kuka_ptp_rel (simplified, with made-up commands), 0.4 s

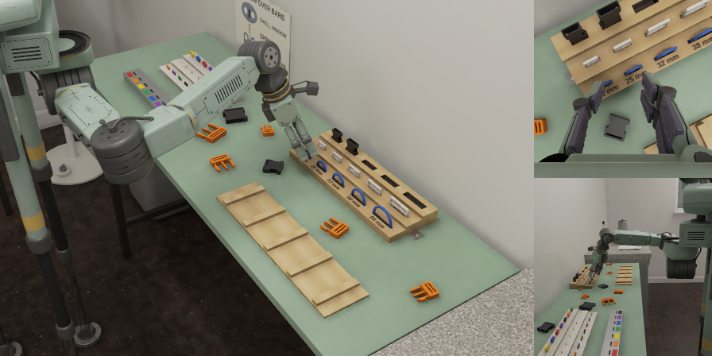R joints 79 95 -78 116 -99 81 48, 731 -174 76, 42 -7 -90, -17 -99 0, 52. Torso joints 582. Base. Camera 335 -1340 901, 20 77 -60, 97 -25 0

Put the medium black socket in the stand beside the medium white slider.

PTP_REL {A1 -6.01, A2 2.40, A3 -1.96, A4 -10.03, A5 13.90, A6 11.76, A7 5.37}
